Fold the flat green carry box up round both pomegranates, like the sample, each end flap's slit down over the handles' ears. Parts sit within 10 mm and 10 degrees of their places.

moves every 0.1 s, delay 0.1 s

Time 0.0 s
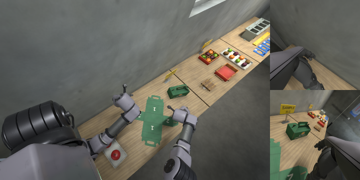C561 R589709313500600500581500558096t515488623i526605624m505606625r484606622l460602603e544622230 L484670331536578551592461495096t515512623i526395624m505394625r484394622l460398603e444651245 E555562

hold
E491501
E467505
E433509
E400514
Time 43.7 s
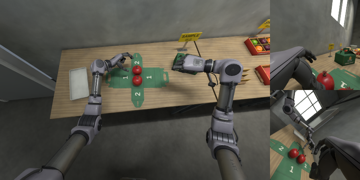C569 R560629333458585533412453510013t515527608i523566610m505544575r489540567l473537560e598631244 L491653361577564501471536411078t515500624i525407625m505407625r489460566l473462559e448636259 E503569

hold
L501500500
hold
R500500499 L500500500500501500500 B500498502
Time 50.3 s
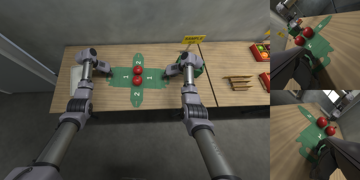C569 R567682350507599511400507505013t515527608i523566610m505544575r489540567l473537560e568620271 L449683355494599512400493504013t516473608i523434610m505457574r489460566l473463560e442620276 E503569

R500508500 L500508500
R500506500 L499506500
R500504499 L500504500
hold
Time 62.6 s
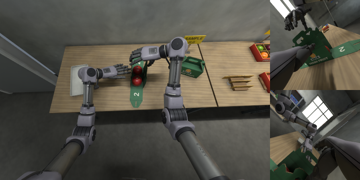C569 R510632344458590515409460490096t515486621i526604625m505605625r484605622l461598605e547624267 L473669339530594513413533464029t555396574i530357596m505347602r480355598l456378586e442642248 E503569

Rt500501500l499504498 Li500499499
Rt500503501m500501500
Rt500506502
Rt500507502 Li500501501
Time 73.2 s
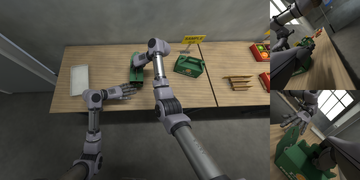C569 R506658351485598510402487484000t513544622i521558625m505556624r489554621l470554609e539613274 L483672307532594510412534466029t555396574i530356597m505347602r480355597l456378585e451651219 E503569

L505484511496497496500
L504489512494498495500
L503494513492499495500
L502498513491499496500
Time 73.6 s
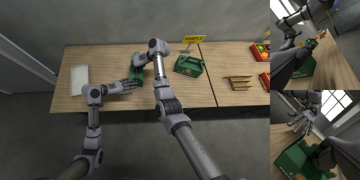C569 R506658351484598510402486484000t513544622i521558625m505556624r489554621l470554609e539613274 L486666312538592504416537461029t555396574i530356597m505347602r480355598l456378585e450650227 E503569

L502501512492499496500
Rm500488494r500495498l499500500 L501503510493499497500
L501503508494499498500
L500502505496498499500
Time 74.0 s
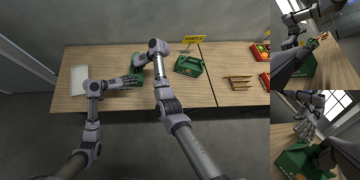C569 R507658351484598510402486484000t513544622i521558625m505556624r489554621l470554609e539613274 L487667316543590495418537457029t555396574i530356597m505347602r480356598l456378585e449648232 E503569

R500503499499500500500
L498498497
L495494494
R500503497500500500500 L489492490
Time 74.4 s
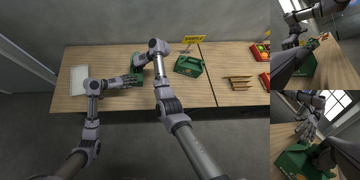C568 R506658351484598510402486485000t513544622i521558625m505556624r489554621l470555609e539613274 L486666316544590493419537455029t555396574i530356597m505347602r480355597l456378585e447648232 E503569

L484491488
L476492490
L472493493
R500503498 L474495494
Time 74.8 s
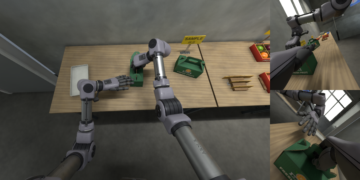C568 R506658351484598510402486485000t513544622i521558625m505556624r489554621l470555609e539613274 L478662312544590493419536454029t555396574i530356597m505347602r480355597l456378585e435648228 E503569

Rt510536478 L483496495
L491498498
hold
hold
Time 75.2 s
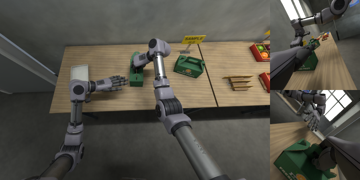C568 R507658351484598510402486485000t513544622i521558625m505556624r489554621l470555609e539613274 L472661311544590493419536454029t555396574i530356597m505347602r480355597l456378585e428647227 E503569

L501500499
L500501499
R500502498 L498504502500498502500
R500500499 L496507505500495504500
R500497500500500500500 L494510509501491506500
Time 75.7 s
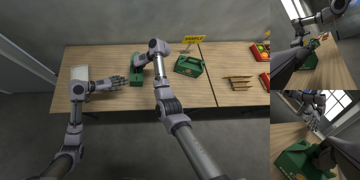C568 R507658351484598510402486485000t513544622i521558625m505556624r489554621l470555609e539613274 L471661311543590493419535453029t555396574i530356597m505347602r480355597l456378585e428647227 E503569

R500494500 L491513512502488508500
R500491500 L488514514502486510500
R500490500500499500500 L486514517503485511500
R501491499499498500500 L484512517504486512500
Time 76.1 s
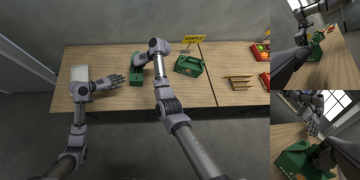C569 R507656351484598510402486485000t514544622i521558625m505556624r489554621l470555609e539613274 L466667317531595502425526439029t555396574i530356597m505347602r480355597l456378585e435649226 E503569

R502492497499496499500 L483510518505486512500
R502490496500493499500 L485508520506488509500
R501487496500490499500 L487508523506491506500
R501487498500489500500m500487493 L488513534504497504500
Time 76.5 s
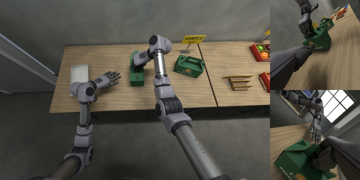C569 R507652349485598508404487477000t514544622i521558625m505556624r489554621l470555609e539610276 L459672326516598513435521427029t555396574i530356597m505347602r480355597l456378585e440649226 E503569

R501489499500489500500 L488519544501503503500
R501492499501490500500 L485520549500505502500
R500493497501489501500 L483518547499505502500
R501495495500488501500 L484516540499505501500
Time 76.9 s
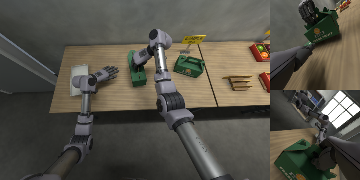C569 R508648348484598507409487462000t514544622i521558625m505556624r489554621l470555609e539605279 L453680344513598514432519429029t555396574i530356597m505347602r480355597l456378585e437643245 E503569

R501495496500489501500 L488513533500504500500
R501497497500493501500 L496515528500503500500
R500499498499496501500 L504517524501502500500
R501499499 L510515516501502499500
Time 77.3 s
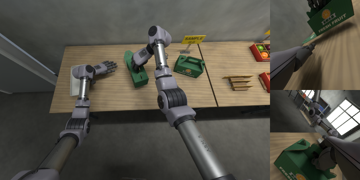C569 R508647346481598504415486450000t514544622i521558625m505556624r489554621l470555609e540601281 L449686358513598512428518433029t555396574i530356597m505347602r480355597l456378585e437634260 E503569

R501498500500500500500 L511511509501502499500
R500499500 L507506504
hold
hold
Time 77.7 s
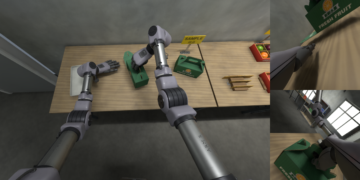C569 R508647346481598503415486449000t514544622i521558625m505556624r489554621l470555609e540601281 L453690361515598512427519435029t555396574i530356597m505347602r480355597l456378585e438632264 E503569

hold
hold
L505500503
L511501507
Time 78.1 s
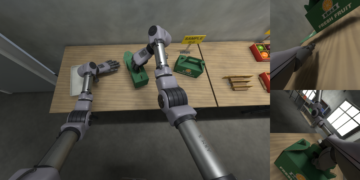C569 R508647346481598503415486449000t514544622i521558625m505556624r489554621l470555609e540601281 L453690361515598513427519435029t555396574i530356597m505347602r480355597l456378585e438632264 E503569

L519501510
L524502512500501500500
L527501511
L525500510
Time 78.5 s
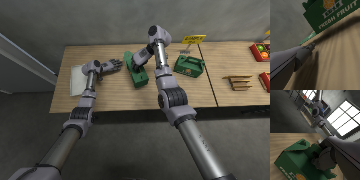C569 R508647346481598503415486449000t514544622i521558625m505556624r489554621l470555609e540601281 L461691366515598512426519435029t555396574i530356597m505347602r480355597l456378585e445627270 E503569

R500504500 L518500506500501500500
R500511501 L509500503
R499516501
R500516501 L500500501
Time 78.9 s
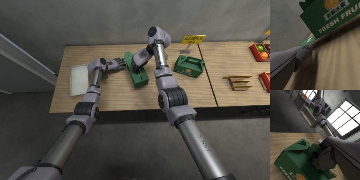C569 R508650346481598503415485449000t514544622i521558625m505556624r489554621l470555609e540601281 L468691368515598512425519436029t555396574i530356597m505347602r480355597l456378585e448624272 E503569

R501515500 L500499501
R500514500
R500511500
R500507500i498477489m500487493r500497499 L500499500501500500500i500500499
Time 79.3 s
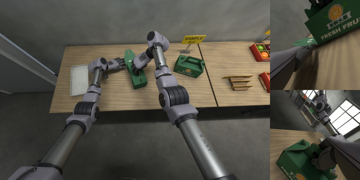C569 R508657346481598503415485449000t514544623i521558625m505555623r489553621l470555609e541599283 L468691368515598512425519436029t555396574i530357598m505347602r480355597l456378585e448624273 E503569

hold
L500500500i500499498
hold
Li500499499
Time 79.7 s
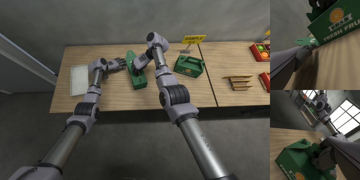C569 R508658346481598503415485449000t515544622i521558625m505555623r489553621l470555609e541598283 L468691368515598513426519436028t555396574i530358598m505347602r480355597l456378585e448625272 E503569

L501499501
L502496504500502500500
L503492508500505500500i500499498
R500503500 L504486511501508500500i500498498
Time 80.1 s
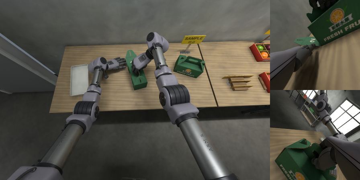C569 R508658347481598504415485449000t515544622i521558625m505555623r489553621l470555609e541598283 L468690369515598512424520438028t555396574i530358598m505347602r480355597l456378585e448624273 E503569

L505481511501509499500i500497497
L504479505501509498500
L503478498502508496500i500499499
L504479491502506495500
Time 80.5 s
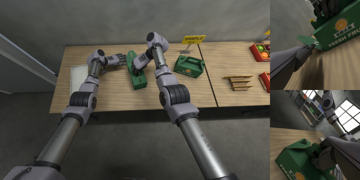C568 R508658347481598504415485449000t515544622i521558625m505555623r489553621l470555609e541598283 L470681372520597513417523449030t555396574i530356595m505347602r480355597l456378585e447615280 E503569

L505479489502505496500i500500501
L506478490502507496500i500501501
L505478492501509496500
L505479494503509495500i500500499
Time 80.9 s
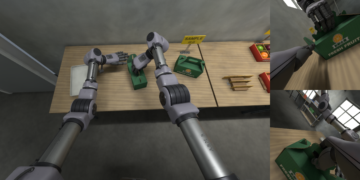C569 R508658347481598504415485449000t515544622i521558625m505555623r489553621l470555609e541598283 L473672368527596513414530459029t555396574i530357597m505347602r480355597l456378585e445621275 E503569

L505483496506510495500i500500499
Rt507535478 L505492493508510497500i500500501
L505498492511510500500i500500501
L504504490509507501500
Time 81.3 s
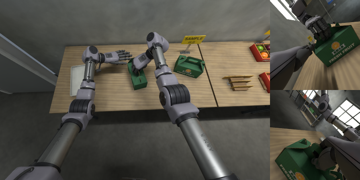C569 R508658347481598504415485449000t514544622i521558625m505555623r489553621l470555609e541598283 L475667366532592520410537476029t555396574i530356597m505347602r480355597l456378585e444623273 E503569

L504505491506504501500i500503503
L502506492503502501500i500499499
L502507493502501501500i500499497
L501507494i500498496
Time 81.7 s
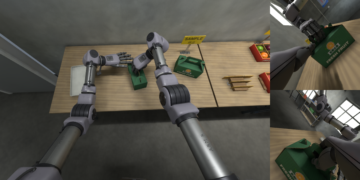C568 R508658347481598503415485449000t514544622i521558625m505555623r489553621l470555609e541598283 L476668363532591525409537481029t555396574i530358599m505347602r480355597l456378585e444626270 E503569

L501504496
L499500499i500499497
L496497501501502501500i500499497
L488494503i500499496
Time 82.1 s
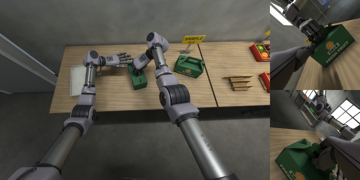C569 R508658347481598504415485449000t514544622i521558625m505555623r489553621l470555609e541598283 L476668363532591525409538480029t555396574i530358598m505347602r480355597l456378585e444627270 E503569

L480492504
L473491503i500500498
L471492499i500500501
L474493499
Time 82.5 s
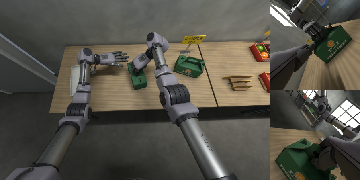C569 R508658347481598504415485449000t514544622i521558625m505555623r489553621l470555609e541598283 L465665364532591526409537482029t555396574i530357595m505347602r480355597l456378585e437625271 E503569

L481495499i500501502
L491497500i500500501
Ri498476488m500486492r500498500 L497499500
hold
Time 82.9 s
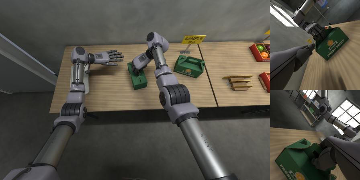C569 R508658347481598504415485449000t514544622i521558625m505555623r489553621l470555609e541598283 L460663364532591526409537482029t555396574i530356597m505347602r480355597l456378585e434624271 E503569

Li500499499
R500504498t505527485i498481492m500489494 L499500500i500499498
Rt502510496i499494498m500496498r500499500 L497499499500499500500
R500504499t500499500i500501500m500501500r500501500 L493499497500497500500
R500503499l500501500 L489499495500496500500i500499498
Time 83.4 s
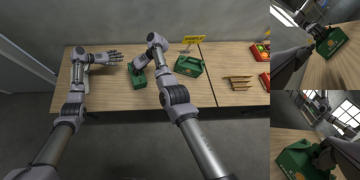C569 R508658347481598504415485449000t514543623i522559625m505556624r489553622l470555609e541598283 L459663364532591526409537481029t555396574i530358598m505347602r480355597l456378585e433625270 E503569

R500502499r500501500l500502500 L487498494500496500500
R500501499t500499500i500501500m500501500r500502500 L486496494500495501500
R500498500t500498500i500503500m500503500r500503500l499504500 L486496492499495500500
R501488498498499502500t500490501i501507500m500508501r499509500l498507500 L484494489500494500500i500498497
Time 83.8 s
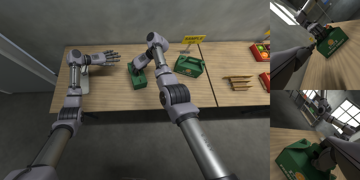C569 R508658347481598504415485449003t514541623i522561625m505558624r489555622l470556609e541597283 L454661362529591528410536474028t555396574i530359600m505347602r480355597l456378585e428629265 E503569

R502476497497498503500t501484501i501509500m500511501r499509499l498511501 L481491486500493500500
R502470498497498504500t501484501i501510500m500512501r499513500l497512501 L485492485500494500500
R503468501497500505500t501486501i501510500m500512501r499514500l498511501 L488492486500496500500
R505467507499505506500t500489500i501510500m500511500r499512500l498511500 L491491486500497500500
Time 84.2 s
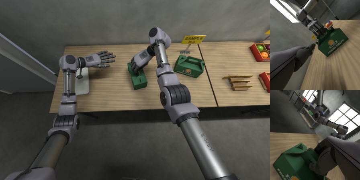C569 R508647346476597500417479448031t515525624i523572625m505571625r487568622l467569610e542598283 L447658356526591530413536466028t555396574i530359601m505347602r480355597l456378585e422633256 E503569

R507469511501510508500i501505500m500506500r499508500 L493491486500497500500
R513474508501514509500t500496500i500501500m500502500 L494492485500497500500
R521482502499515509500m500499500r500501500 L496492485500497499500
R528485493497516509500 L497492485
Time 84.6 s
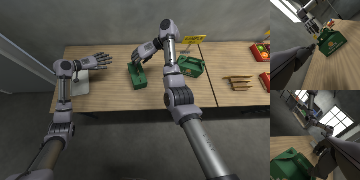C569 R512635350466594505413470461047t515516624i523578625m505578625r486578622l465578610e549606280 L444654350525591532415536463028t555396574i530359601m505347602r480355597l456378585e416636248 E503569

R530486485497516509500 L498492485500498500500
R525488480497513508500 L499494488
R517491480497508506500 L500496491
R509495488498504503500 L500497496
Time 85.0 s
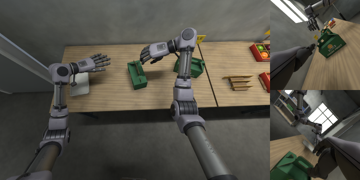C569 R523629343457590509411459481047t515516624i523578625m505578625r486578622l465578610e559621271 L443651344524591532416537460028t555396574i530359601m505347602r480355597l456378585e413637243 E503569

R503499496
hold
hold
hold
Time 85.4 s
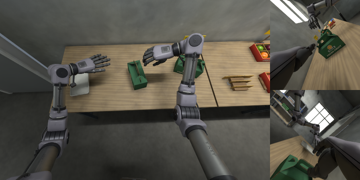C569 R524628341456589509411457483047t515516624i523578625m505578625r486578622l465578610e560622270 L443651343524591532416537460028t555396574i530359601m505347602r480355597l456378585e412637243 E503569

hold
hold
hold
hold
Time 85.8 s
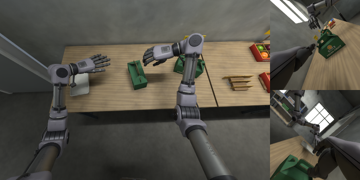C569 R524628341456589509411457483047t515516624i523578625m505578625r486578622l465578610e560622270 L443651343524591532416537460028t555396574i530359601m505347602r480355597l456378585e412637243 E503569

hold
hold
hold
hold
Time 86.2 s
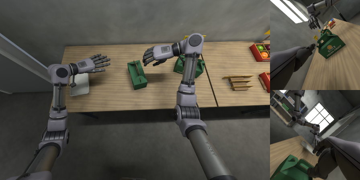C569 R524628341456589509411457483047t515516624i523578625m505578625r486578622l465578610e560622270 L443651343524591532416537460028t555396574i530359601m505347602r480355597l456378585e412637243 E503569

done
